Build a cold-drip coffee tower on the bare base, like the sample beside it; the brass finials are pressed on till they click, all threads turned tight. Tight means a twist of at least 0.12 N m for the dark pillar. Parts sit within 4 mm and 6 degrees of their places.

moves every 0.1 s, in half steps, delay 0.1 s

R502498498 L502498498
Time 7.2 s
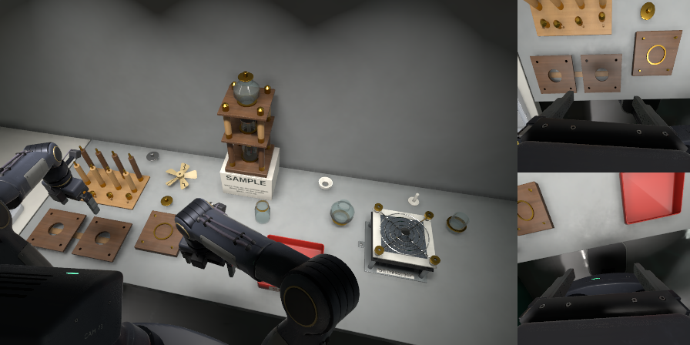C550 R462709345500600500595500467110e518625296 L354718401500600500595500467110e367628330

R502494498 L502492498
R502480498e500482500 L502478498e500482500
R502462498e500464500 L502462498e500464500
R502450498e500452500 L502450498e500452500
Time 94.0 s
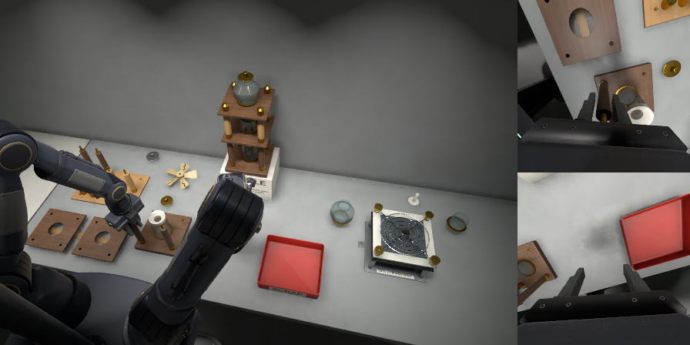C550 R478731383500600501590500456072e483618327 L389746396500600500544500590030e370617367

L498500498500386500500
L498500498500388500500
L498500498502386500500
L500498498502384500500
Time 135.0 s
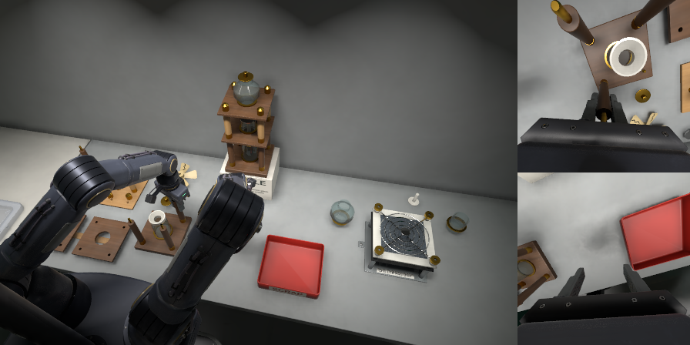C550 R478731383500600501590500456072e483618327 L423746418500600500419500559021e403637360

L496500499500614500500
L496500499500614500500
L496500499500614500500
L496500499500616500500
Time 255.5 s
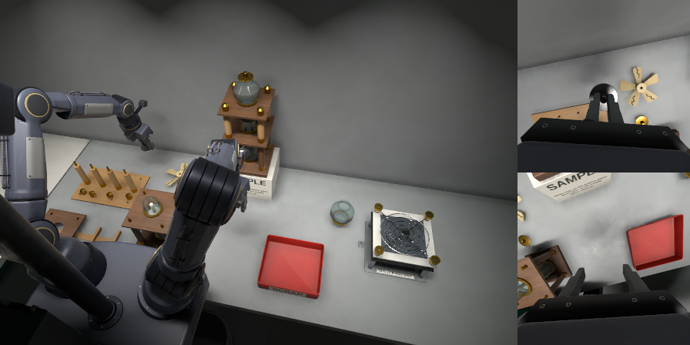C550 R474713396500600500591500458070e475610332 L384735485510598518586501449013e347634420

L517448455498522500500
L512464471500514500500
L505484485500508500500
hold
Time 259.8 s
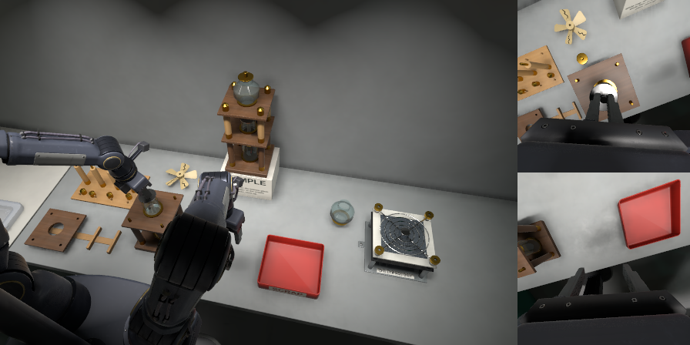C550 R470713370500600500591500459070e472610305 L406713408512598516577500437013e344611363

hold
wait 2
L500500498500498500500
hold
hold
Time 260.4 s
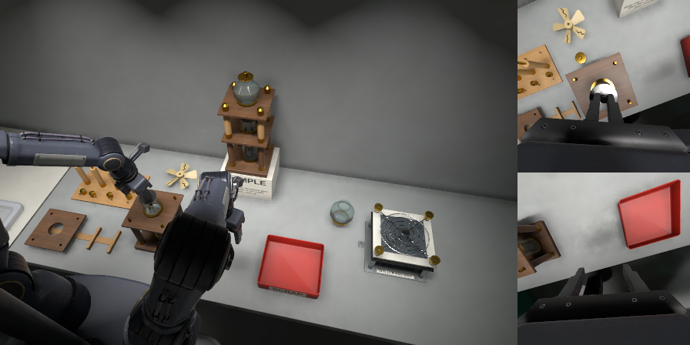C550 R470713370500600500591500459070e472610305 L407713407512598515578500437013e345611363

L498498498
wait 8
L498510498
L498520498502502498500
L498524498
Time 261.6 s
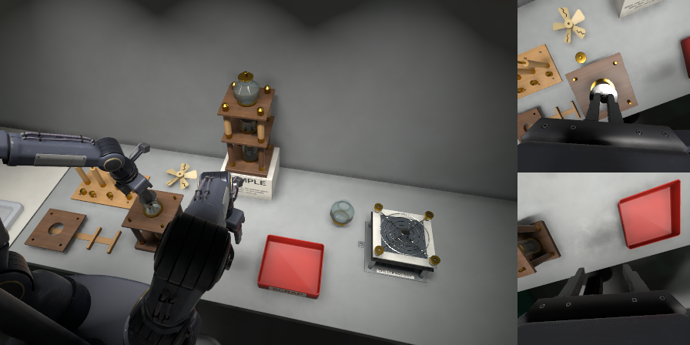C550 R470713370500600500591500459070e472610305 L407714407512598515578500437013e345612363

L498520498
L498516498
L498510498
hold
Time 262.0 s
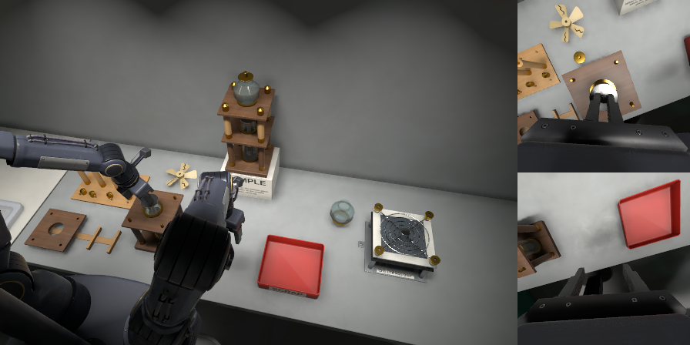C550 R470713370500600500591500459070e472610305 L406719407513598516577500437013e346612365

hold
hold
L500500498500500500517
hold
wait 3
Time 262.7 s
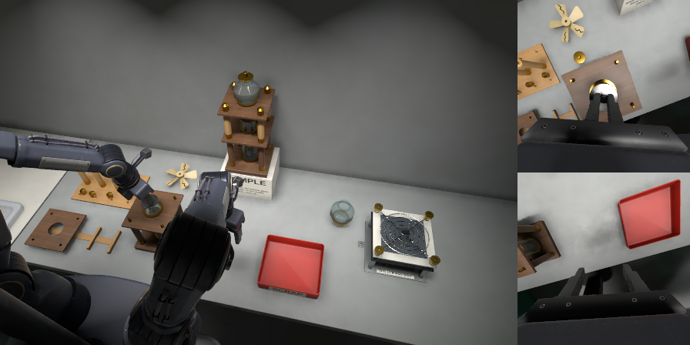C550 R470713370500600500591500459070e472610305 L406719407513598516577500437013e347612365

hold
hold
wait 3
L498480498
L498458498
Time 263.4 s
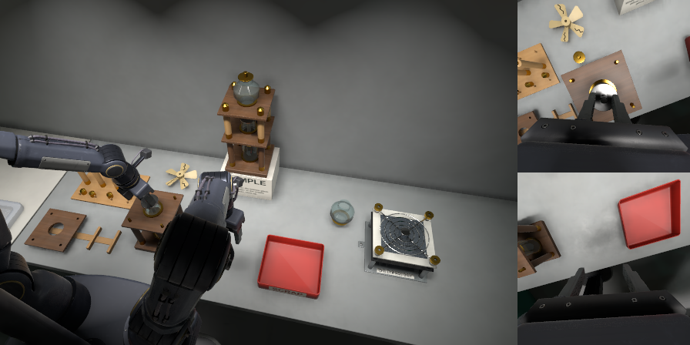C550 R470713370500600500591500459070e472610305 L406719407513598516577500437030e347613365

L496438501500498500500
L492438508498496500504
L476476528496492501500
L459522548494486501507
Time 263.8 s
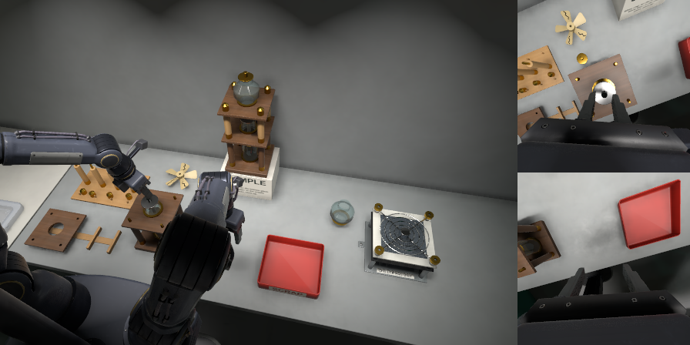C550 R470713370500600500591500459070e472610305 L406709408513598516578500438030e342611361

L443538568493480504500
L436528580491478504500
L432528583491476504500
L434538580491476504503
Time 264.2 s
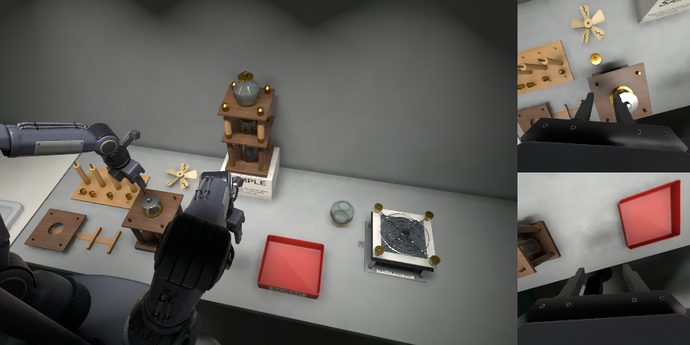C550 R470713370500600500591500459070e472610305 L396713421509599511585498448037e342614368

L437544577493478504500
L439546577493478504500
L437546577493478504500
L439544575493478504500
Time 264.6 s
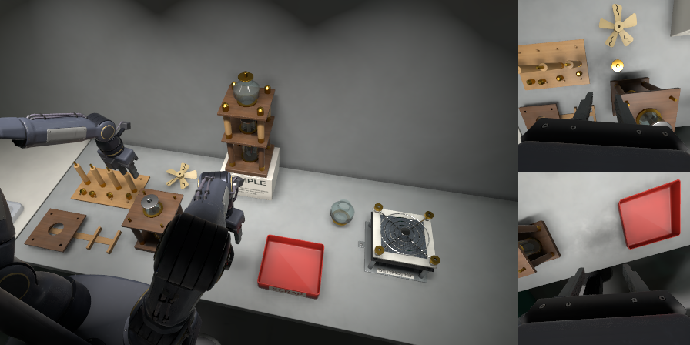C550 R470713370500600500591500459070e472610305 L382722438505600506593498463040e343621379

L440542573495478505500
L448536563495480505503
L463526545497486503500
L477516528498492502500
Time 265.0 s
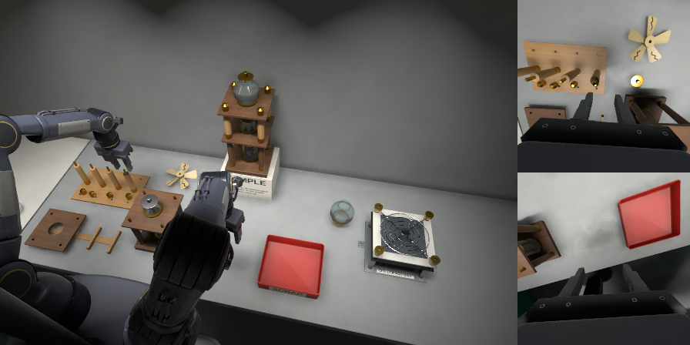C550 R470713370500600500591500459070e472610305 L370731452501600501597499478040e343631391

L488506511
L497500503
hold
hold
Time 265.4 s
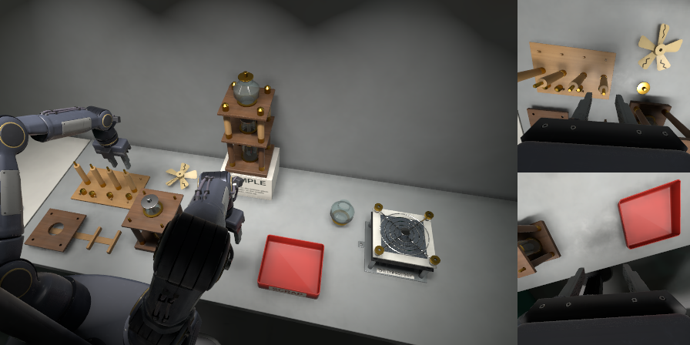C550 R470713370500600500591500459070e472610305 L367733456500600500598500481043e343634393

hold
hold
L502498498
hold
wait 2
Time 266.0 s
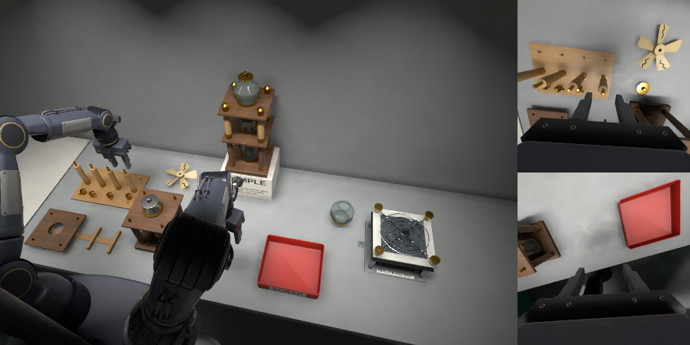C550 R470713370500600500591500459070e472610305 L368733456500600500598500481043e343634393

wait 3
L499514496
L497534497500498500500
L497560497
L498578498
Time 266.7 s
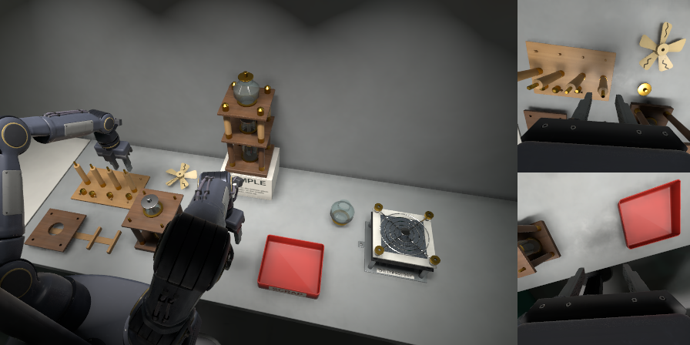C550 R470713370500600500591500459070e472610305 L367738456500600500598500482043e344635394

L498580498
L498566498
L500546498
L500526498
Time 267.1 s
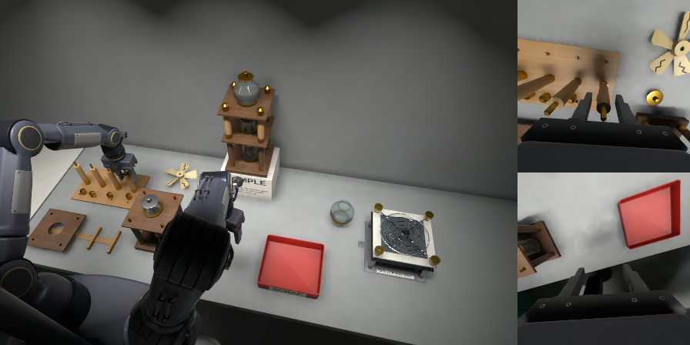C550 R470713370500600500591500459070e472610305 L367753456500600500598500482043e346643400

hold
L498502498
hold
L500500498500500500460
L500498498500500500460
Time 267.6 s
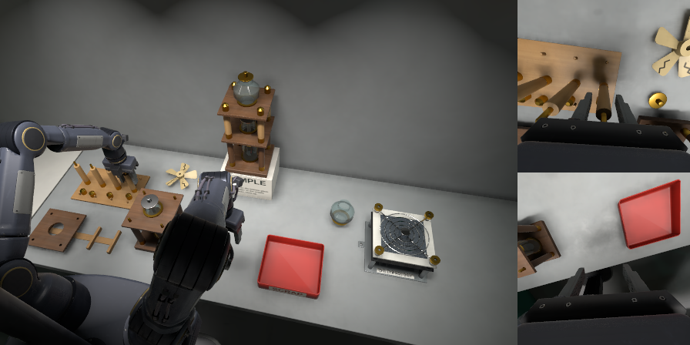C550 R470713370500600500591500459070e472610305 L367756456500600500598500482043e346645401

L500498498500500500460
L500498498500500500460
hold
hold
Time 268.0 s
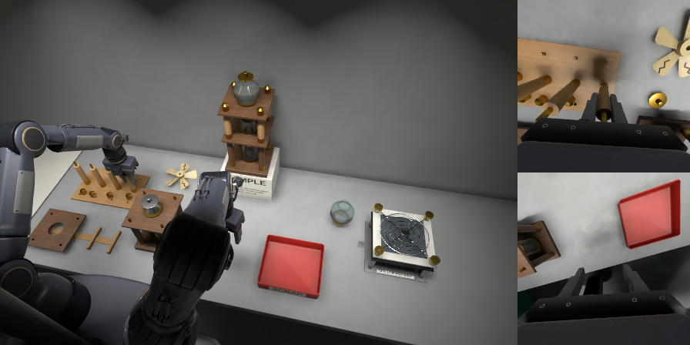C550 R470713370500600500591500459070e472610305 L367756456500600500598500482021e346645401

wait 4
L500478498
L500454498
L503420495
L508400488500504500500
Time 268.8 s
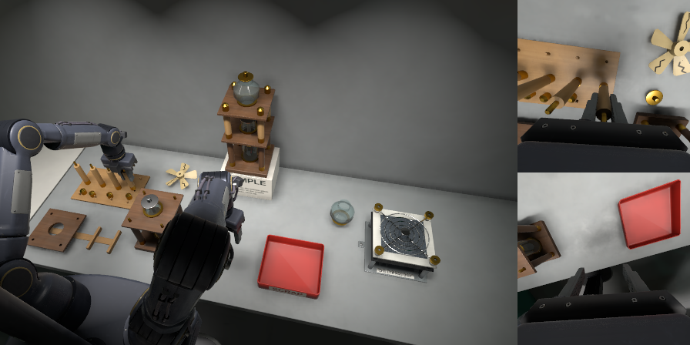C550 R470713370500600500591500459070e472610305 L367750456500600500598500482021e346643400

L523400466500510500500
L539410444500516500500
L550420429500520500500
L552422429500522500500
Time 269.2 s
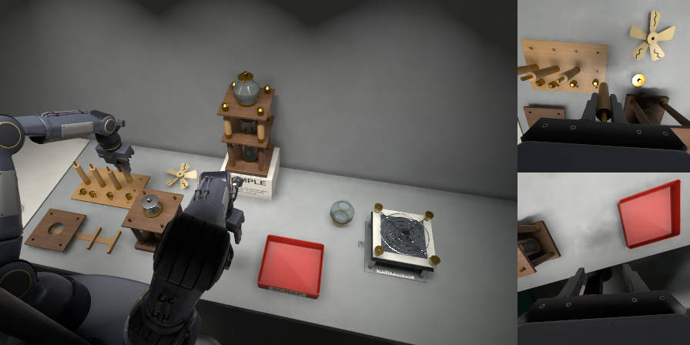C550 R470713370500600500591500459070e472610305 L373730448500600500597500474021e345630390

L550424429500520500500
L551422427498520500500
L551424427498522500500
L553426427500522500500
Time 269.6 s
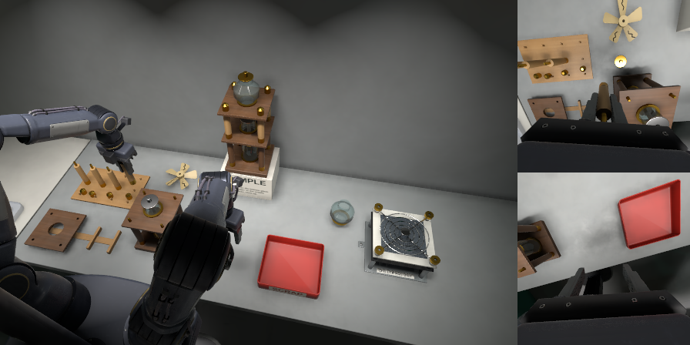C550 R470713370500600500591500459070e472610305 L384715434500600500592500460021e344620378

L553430425500522500500
L554436422500522500500
L559446415498524500500
L564460410500526500500
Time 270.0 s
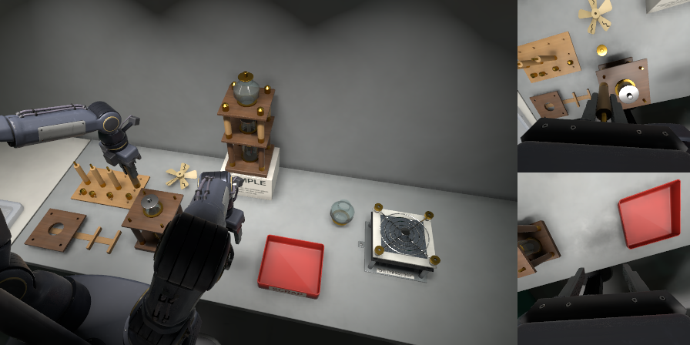C550 R470713370500600500591500459070e472610305 L396701419500600501584501446021e344614368

L565480408500528500500
L564494410500526498500
L561508415498524498500
L554516422498522500500
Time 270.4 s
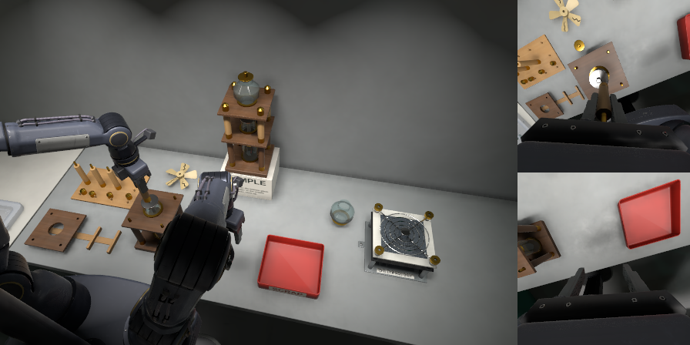C550 R470713370500600500591500459070e472610305 L409698400500600501572500431021e346611363

L538516442500516500500
L525512464500512500500
L511504483
hold
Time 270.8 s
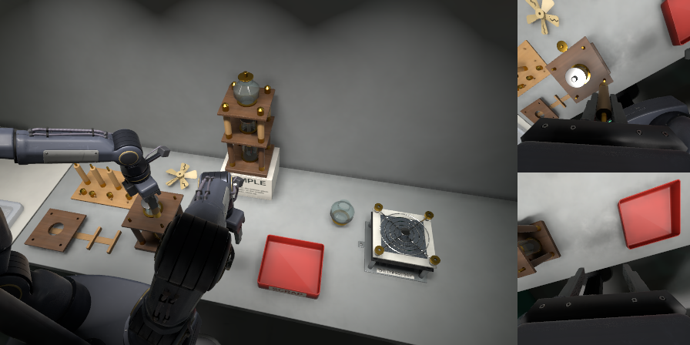C550 R470713370500600500591500459070e472610305 L417701390499600500564500423021e351611362

L498498498
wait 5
L496498499
hold
hold
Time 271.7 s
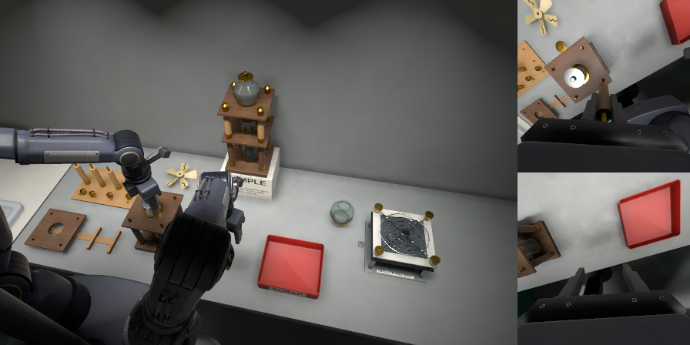C550 R470713370500600500591500459070e472610305 L417701390500600500564500423021e351611362

hold
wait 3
L497514497
L497530497
L495548497
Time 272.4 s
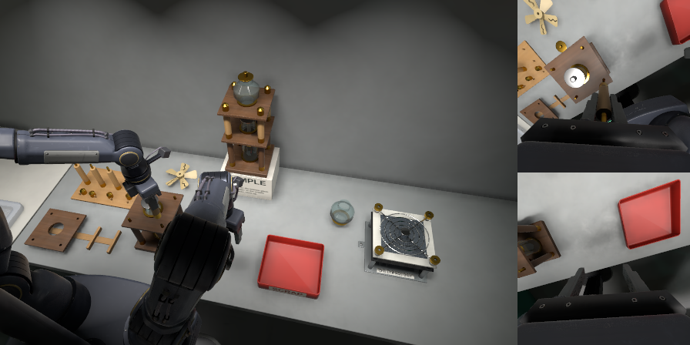C550 R470713370500600500591500459070e472610305 L417702390500600500564500423021e351611362

L498554498
L498546498
L498530498
L497520497
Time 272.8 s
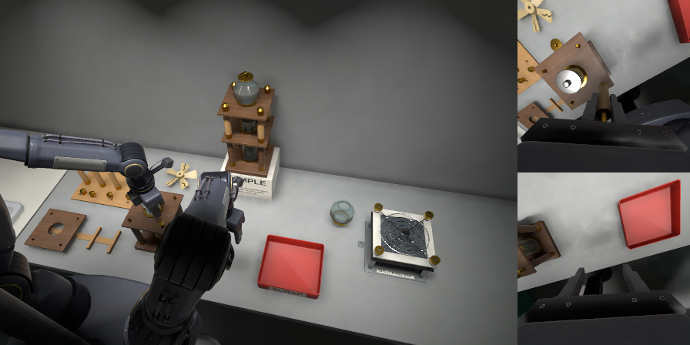C550 R470713370500600500591500459070e472610305 L417712390500600500564500423021e355613365

L498516498
L498514498
L498512498
L500506498
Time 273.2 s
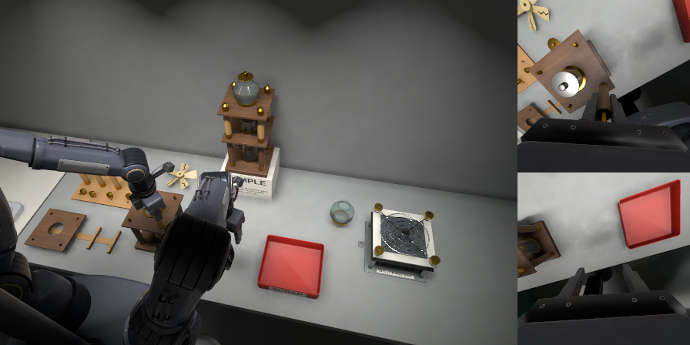C550 R470713370500600500591500459070e472610305 L417716390500600500564500423021e356614366

L498502498
hold
hold
L498498498
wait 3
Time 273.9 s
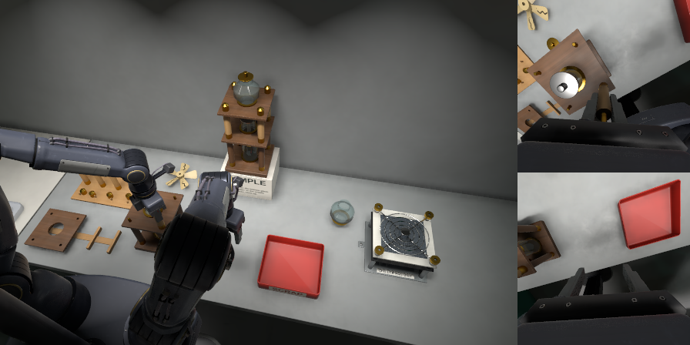C550 R470713370500600500591500459070e472610305 L416717390500600500564500423021e356614366

L500498498500500500513
hold
hold
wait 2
L498500498
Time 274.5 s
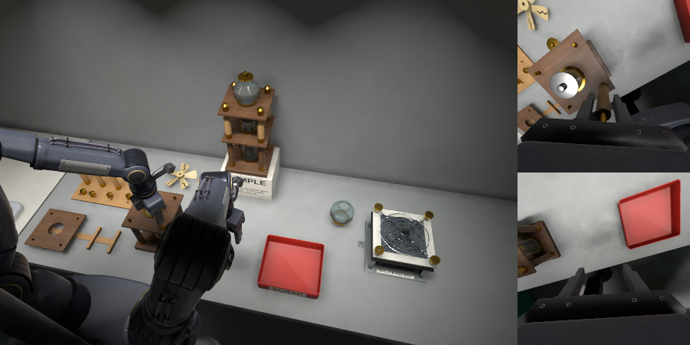C550 R470713370500600500591500459070e472610305 L417717390500600500564500423034e357614366

hold
hold
hold
hold
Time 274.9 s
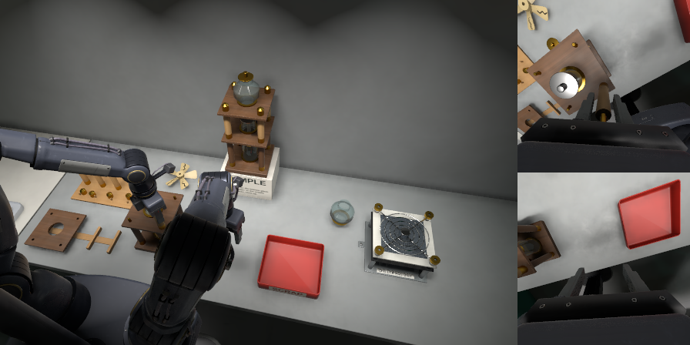C550 R470713370500600500591500459070e472610305 L417717390500600500564500423034e357614366

hold
L498478498
L498454498
L500422498
L498398498
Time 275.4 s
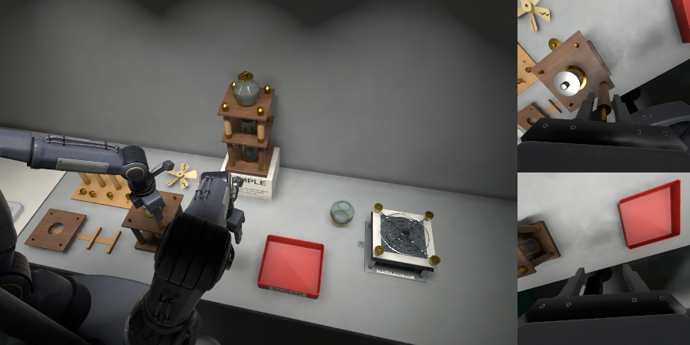C550 R470713370500600500591500459070e472610305 L417713390500600500564500423034e355613365

L498384498
L494394501500498500500
L478456519500492500500
L458522540500486500503
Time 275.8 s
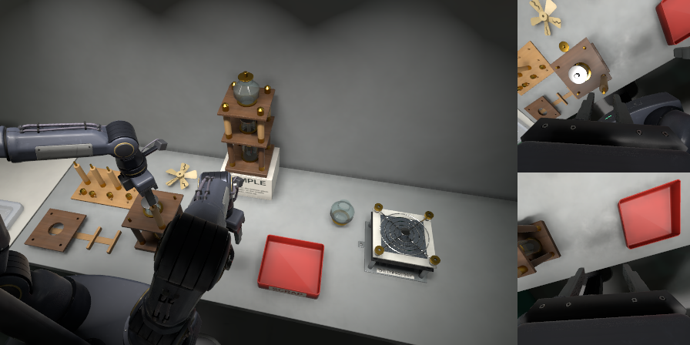C550 R470713370500600500591500459070e472610305 L416691390500600500564500424034e348610359

L438546563500480500500
L429534575500476500500
L423532579500472500500
L423542577502472500500
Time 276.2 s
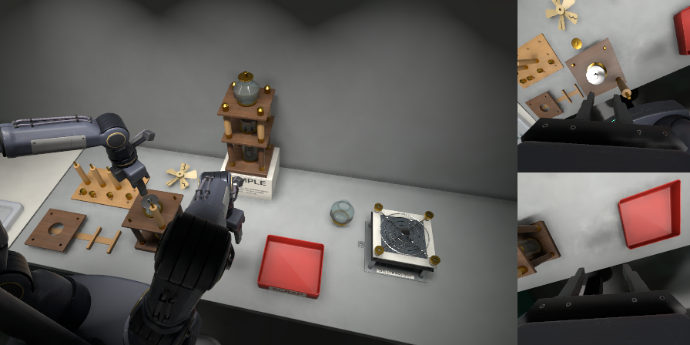C550 R470713370500600500591500459070e472610305 L406697402500600500574500433036e344611361

L427550576502474500500
L427550576500474500500
L429548575500476500500
L426548574502474500500
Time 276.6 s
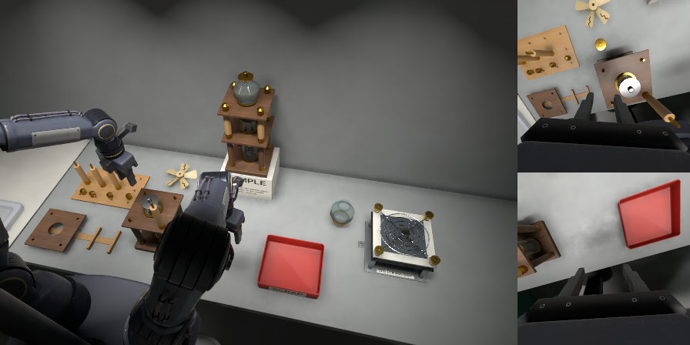C550 R470713370500600500591500459070e472610305 L390706418500600500586500448037e341613367

L426548574502474500503
L427548576500474500500
L429548575500474500500
L429548575502474500504
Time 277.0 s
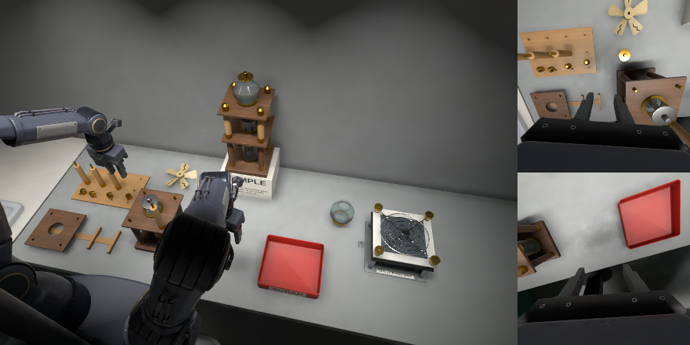C550 R470713370500600500591500459070e472610305 L375717434500600500594499465037e340618376

L427548576502474500500
L428546573502476500500
L431544569500476502500
L440540563500478500500
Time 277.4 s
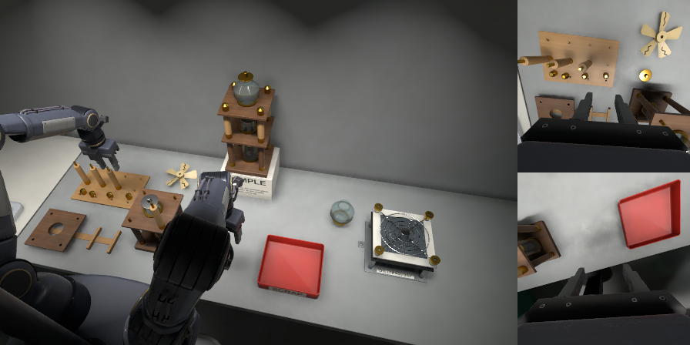C550 R470713370500600500591500459070e472610305 L360727449501600500598499482041e338626386

L457530546502484500500
L471518527502490500500
L488506511
L497500503
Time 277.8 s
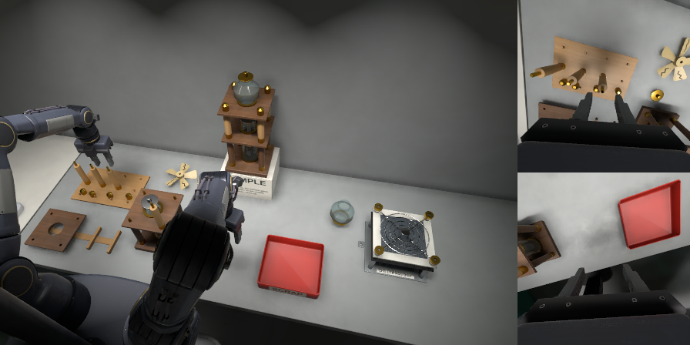C550 R470713370500600500591500459070e472610305 L350734459501600500600499495041e337634393

hold
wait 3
L502498498
hold
L501498496
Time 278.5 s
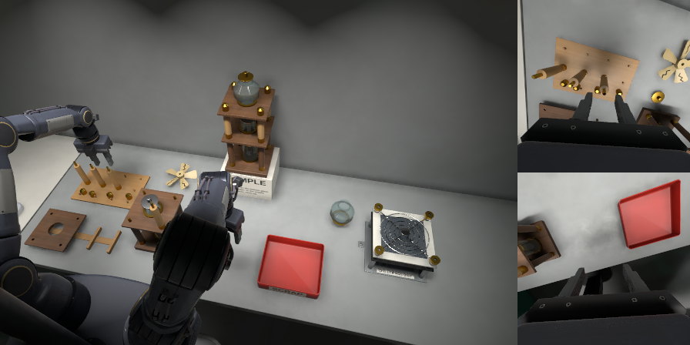C550 R470713370500600500591500459070e472610305 L350734460501600500600499495041e337635394

hold
L500498498
hold
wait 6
L500514498
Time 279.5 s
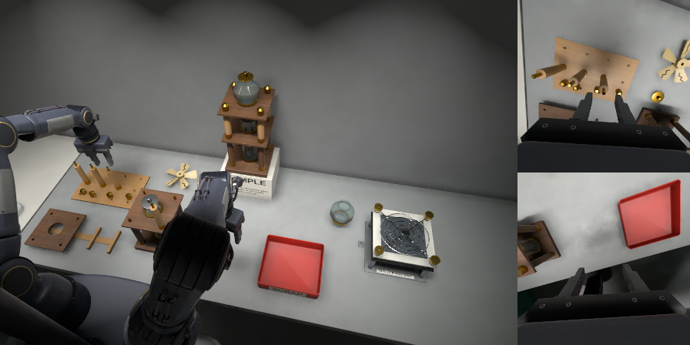C550 R470713370500600500591500459070e472610305 L350734460501600500600499495041e337635394

L500532500500500502500
L500558500
L500578500
L500578498
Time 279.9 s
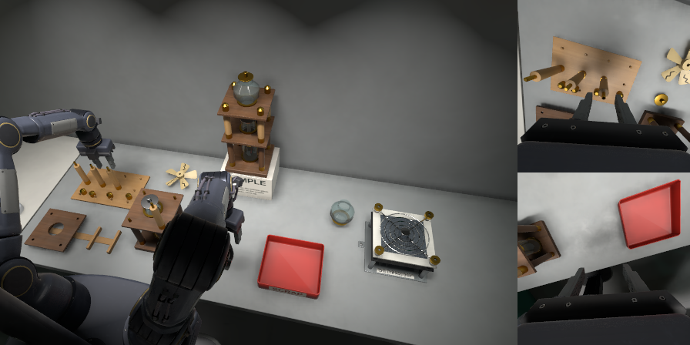C550 R470713370500600500591500459070e472610305 L350740460500600500600500495041e338638396

L500564498
L500542498
L500526498
L500512498
